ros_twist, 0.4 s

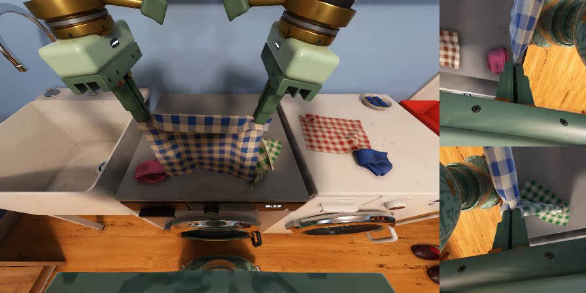R 377 -74 1125, 0 19 -98, 100 -1 0, 2. L 382 143 1126, -1 -11 -99, -100 1 1, 2. Base. Head 0 52. Camera 170 0 1298, 62 0 -78, 0 -100 0

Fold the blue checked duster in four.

right_twist: {linear: {x: 0.000, y: 0.000, z: 0.000}, angular: {x: 0.00, y: 0.00, z: 0.00}}
right_gripper: {position: 0.001}
left_twist: {linear: {x: 0.000, y: 0.000, z: 0.000}, angular: {x: 0.00, y: 0.00, z: 0.00}}
left_gripper: {position: 0.000}
cmd_vel: {linear: {x: 0.000, y: 0.000}, angular: {z: 0.000}}
head: {pan: 0.00, tilt: 0.00}
